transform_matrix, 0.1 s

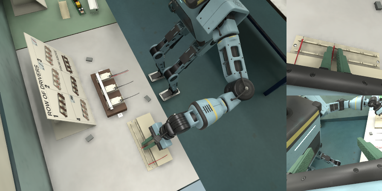R 367 -78 348, -44 82 -35, 89 44 -10, 110. L 591 564 32, 66 -3 -75, -4 -100 0, 13. Base. Camera 772 707 1005, -27 -34 -90, -88 46 9
right matrix: -0.074 0.894 -0.441 0.367 0.359 0.437 0.825 -0.078 0.930 -0.097 -0.353 0.348; gripper: 0.110
left matrix: 0.749 -0.045 0.661 0.591 -0.031 -0.999 -0.033 0.564 0.661 0.004 -0.750 0.032; gripper: 0.013
base: 0.000 0.000 0.000

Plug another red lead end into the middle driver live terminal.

left matrix: 0.750 -0.042 0.660 0.591 -0.030 -0.999 -0.029 0.564 0.661 0.002 -0.751 0.031
